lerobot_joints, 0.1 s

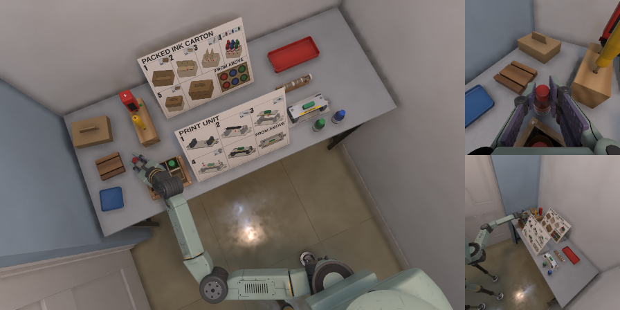R joints -74 81 77 82 136 55 -42, 892 435 98, 74 40 -54, 48 -88 0, 23. Torso joints 619. Base. Camera 504 200 1295, 20 -10 -97, -43 -90 0
{"j1.pos": -74.4, "j2.pos": 80.8, "j3.pos": 77.0, "j4.pos": 81.9, "j5.pos": 136.2, "j6.pos": 54.9, "j7.pos": -42.1, "grip.pos": 19, "t1.pos": 619.3, "forward.pos": 0.0, "left.pos": 0.0, "turn_left.pos": 0.0}

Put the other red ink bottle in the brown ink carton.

{"j1.pos": -73.9, "j2.pos": 83.4, "j3.pos": 74.7, "j4.pos": 81.4, "j5.pos": 133.2, "j6.pos": 57.0, "j7.pos": -40.5, "grip.pos": 0, "t1.pos": 620.1, "forward.pos": 0.0, "left.pos": 0.0, "turn_left.pos": 0.0}
